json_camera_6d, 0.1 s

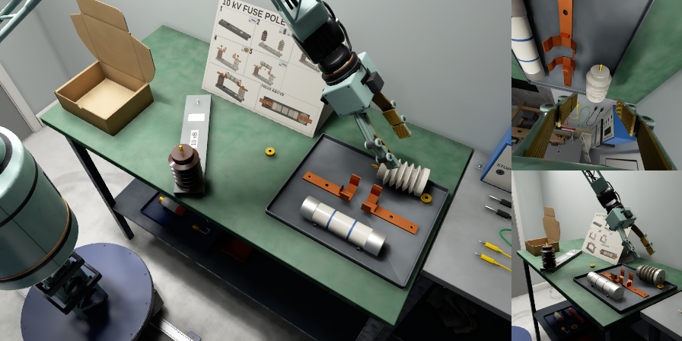R 349 -61 1009, 63 67 39, 44 -73 53, 99. Base. Camera 918, -3 -60 -80
{"arm": {"position": [0.349, -0.061, 1.009], "rotation": [-0.639, 0.165, 0.751, 0.436, -0.727, 0.531], "gripper": 0.099}, "base": [0.000, 0.000, 0.000]}

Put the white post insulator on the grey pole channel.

{"arm": {"position": [0.356, -0.053, 1.014], "rotation": [-0.639, 0.165, 0.751, 0.436, -0.727, 0.530], "gripper": 0.099}, "base": [0.000, 0.000, 0.000]}
